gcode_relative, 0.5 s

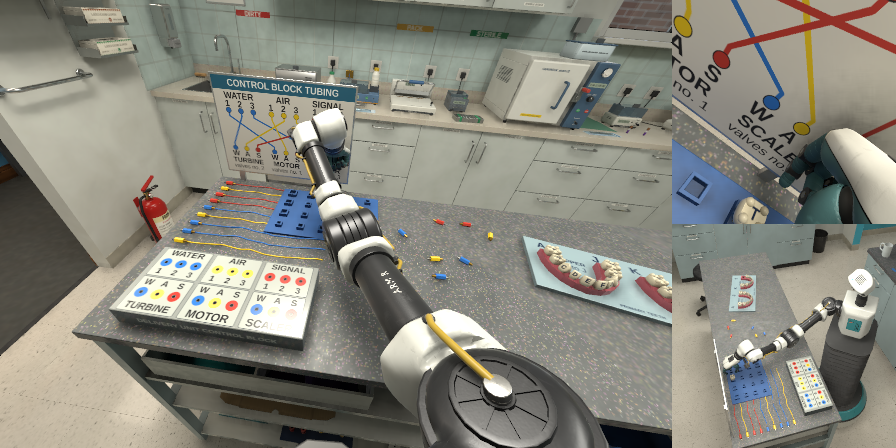R 610 -607 971, -5 -4 -100, 61 -80 0, 25, tips 16 19 124, 15 74 125, 6 44 74, -10 40 66, -21 39 59. Base. Head -46 35. Camera 100 -68 1385, 51 -58 -63, -71 -70 7

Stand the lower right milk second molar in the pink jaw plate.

G91 G1 X-0.8 Y-0.6 Z-14.8 A1.6 B-2.4 C-0.1 S27.4
M100 (thumb) -0.9 -1.4 0.3
M100 (index) 0.0 1.9 0.0
M100 (middle) -0.2 -0.1 0.9
